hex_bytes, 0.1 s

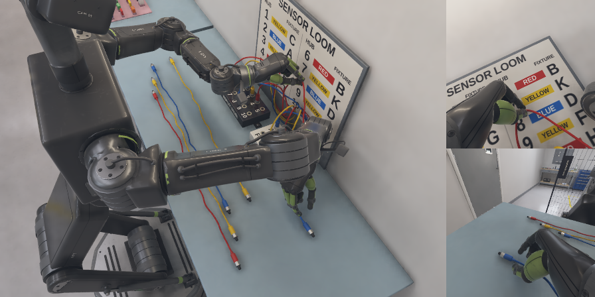R 228 849 439, 27 84 -46, -84 -2 -54, 12, tips 15 28 124, 15 66 125, 6 43 74, -10 40 66, -21 39 59. L 219 650 747, 84 54 7, -51 83 -23, 0, tips 15 -41 125, 16 -53 126, 7 -45 63, -10 -43 56, -22 -42 51. Base. Camera 896, 0 79 61, 100 0 0

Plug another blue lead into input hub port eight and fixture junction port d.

81080182382588E79EE05800800800800800800800800800800800800800800800800800800800800800FFF800800800800800800800800800800800800800800800800800800
